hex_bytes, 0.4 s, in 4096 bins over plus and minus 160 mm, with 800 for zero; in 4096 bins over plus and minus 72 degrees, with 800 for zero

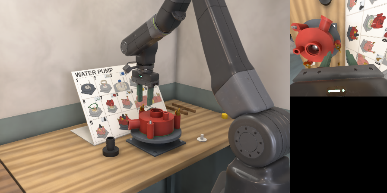R 3 333 1081, 0 100 5, -69 -4 72, 47. Base. Camera 484, 0 28 96, 100 -1 0

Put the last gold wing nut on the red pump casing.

58E7C48007D06F035493B800800800
